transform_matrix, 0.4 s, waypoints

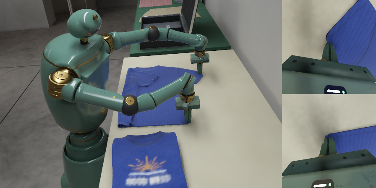R 618 -19 15, 1 -1 -100, -96 -29 -1, 4. L 608 504 15, 0 1 -100, -96 -28 -1, 2. Base. Camera 817 -1181 864, -30 81 -50, 95 29 -9
right matrix: 0.291 -0.957 0.012 0.618 -0.957 -0.291 -0.012 -0.019 0.015 -0.008 -1.000 0.015; gripper: 0.004
left matrix: 0.282 -0.959 0.004 0.608 -0.959 -0.282 0.007 0.504 -0.006 -0.006 -1.000 0.015; gripper: 0.002
base: 0.000 0.000 0.000

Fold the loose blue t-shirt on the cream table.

right matrix: 0.290 -0.957 0.010 0.618 -0.957 -0.291 -0.012 -0.019 0.014 -0.006 -1.000 0.017; gripper: 0.002
left matrix: 0.283 -0.959 -0.001 0.606 -0.959 -0.283 0.008 0.504 -0.007 -0.002 -1.000 0.026
